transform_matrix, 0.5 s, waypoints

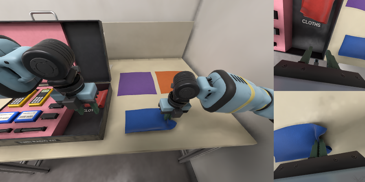R 438 -147 19, 0 4 -100, 8 -100 -4, 4. L 412 184 119, 1 0 -100, 6 -100 1, 46. Base. Head 0 45. Camera 218 0 421, 71 0 -71, 0 -100 0
right matrix: 0.997 0.081 0.003 0.438 0.081 -0.996 0.037 -0.147 0.006 -0.037 -0.999 0.019; gripper: 0.004
left matrix: 0.998 0.061 0.013 0.412 0.061 -0.998 -0.004 0.184 0.013 0.005 -1.000 0.119; gripper: 0.046
base: 0.000 0.000 0.000
head: 0.000 0.787

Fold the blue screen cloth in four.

right matrix: 0.997 0.072 -0.004 0.437 0.072 -0.997 0.006 -0.124 -0.003 -0.006 -1.000 0.050; gripper: 0.000
left matrix: 0.998 0.061 0.014 0.412 0.061 -0.998 -0.004 0.184 0.013 0.005 -1.000 0.119
